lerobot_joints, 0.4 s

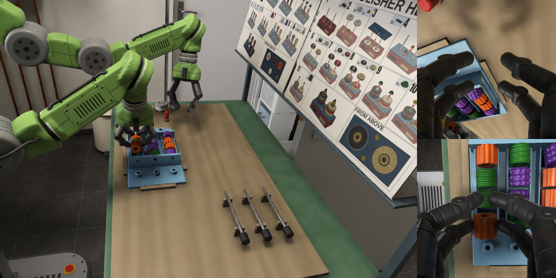R joints -19 -23 75 65 75 -139 81, 440 20 102, 0 38 -93, 100 0 0, 4, tips 18 -10 145, 18 10 144, -18 19 147, -18 -22 147. L joints 5 31 34 47 89 -164 -127, 607 188 111, -10 -23 -97, 92 -39 0, 28, tips 18 22 147, 18 -22 146, -18 -22 147, -18 22 146. Torso joints 729. Base. Camera 424 -713 582, 25 80 -54, 97 -24 9
{"right_j1.pos": -19.1, "right_j2.pos": -22.9, "right_j3.pos": 75.5, "right_j4.pos": 65.0, "right_j5.pos": 75.2, "right_j6.pos": -139.1, "right_j7.pos": 80.9, "right_grip.pos": 3, "right_thumb_x.pos": 18.4, "right_thumb_y.pos": -10.4, "right_thumb_z.pos": 144.5, "right_index_x.pos": 18.4, "right_index_y.pos": 9.9, "right_index_z.pos": 143.8, "right_middle_x.pos": -18.4, "right_middle_y.pos": 18.6, "right_middle_z.pos": 147.2, "right_ring_x.pos": -18.4, "right_ring_y.pos": -22.5, "right_ring_z.pos": 146.9, "left_j1.pos": 5.1, "left_j2.pos": 31.3, "left_j3.pos": 34.1, "left_j4.pos": 46.8, "left_j5.pos": 89.5, "left_j6.pos": -164.4, "left_j7.pos": -127.3, "left_grip.pos": 22, "left_thumb_x.pos": 18.4, "left_thumb_y.pos": 22.4, "left_thumb_z.pos": 146.6, "left_index_x.pos": 18.4, "left_index_y.pos": -21.6, "left_index_z.pos": 146.4, "left_middle_x.pos": -18.4, "left_middle_y.pos": -22.3, "left_middle_z.pos": 146.6, "left_ring_x.pos": -18.4, "left_ring_y.pos": 21.7, "left_ring_z.pos": 146.5, "t1.pos": 729.2, "forward.pos": 0.0, "left.pos": 0.0, "turn_left.pos": 0.0}

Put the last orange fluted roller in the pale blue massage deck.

{"right_j1.pos": -18.9, "right_j2.pos": -22.6, "right_j3.pos": 75.3, "right_j4.pos": 64.8, "right_j5.pos": 75.2, "right_j6.pos": -139.1, "right_j7.pos": 80.6, "right_grip.pos": 3, "right_thumb_x.pos": 18.4, "right_thumb_y.pos": -10.4, "right_thumb_z.pos": 144.5, "right_index_x.pos": 18.4, "right_index_y.pos": 10.2, "right_index_z.pos": 143.6, "right_middle_x.pos": -18.4, "right_middle_y.pos": 8.3, "right_middle_z.pos": 143.9, "right_ring_x.pos": -18.4, "right_ring_y.pos": -12.1, "right_ring_z.pos": 143.9, "left_j1.pos": 4.9, "left_j2.pos": 30.9, "left_j3.pos": 34.5, "left_j4.pos": 46.8, "left_j5.pos": 89.5, "left_j6.pos": -164.4, "left_j7.pos": -127.0, "left_grip.pos": 22, "left_thumb_x.pos": 18.4, "left_thumb_y.pos": 22.4, "left_thumb_z.pos": 146.7, "left_index_x.pos": 18.4, "left_index_y.pos": -21.7, "left_index_z.pos": 146.4, "left_middle_x.pos": -18.4, "left_middle_y.pos": -22.4, "left_middle_z.pos": 146.5, "left_ring_x.pos": -18.4, "left_ring_y.pos": 22.0, "left_ring_z.pos": 146.6, "t1.pos": 729.2, "forward.pos": 0.1, "left.pos": 0.0, "turn_left.pos": 0.0}
